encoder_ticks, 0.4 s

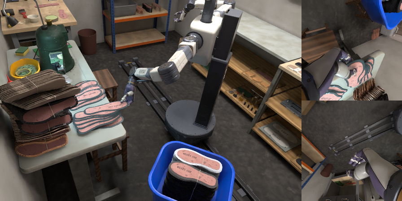R joints 63 106 -67 116 -102 53 31, 467 -563 884, 93 -21 -31, -31 7 -95, 20, tips 15 29 124, 21 65 125, 4 64 125, -12 65 121, -27 68 109. L joints 80 94 -113 117 -149 94 116, 302 651 767, 10 100 -2, 21 0 98, 11, tips 15 -32 124, 21 -56 126, 4 -60 125, -12 -57 122, -28 -61 109. Torso joints 535. Base. Camera -276 1535 1706, 31 -69 -65, -89 -45 6
2760,3255,1287,3369,889,2647,2398,20,15,29,124,21,65,125,4,64,125,-12,65,121,-27,68,109,2960,3116,766,3381,355,3117,3365,11,15,-32,124,21,-56,126,4,-60,125,-12,-57,122,-28,-61,109,535,0,0,2048

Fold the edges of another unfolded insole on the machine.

2760,3255,1287,3369,889,2647,2398,20,15,29,124,21,65,125,4,64,125,-13,66,121,-28,67,110,2960,3116,766,3382,355,3117,3365,0,15,-37,124,21,-50,125,4,-52,125,-12,-51,122,-28,-53,109,535,0,0,2048
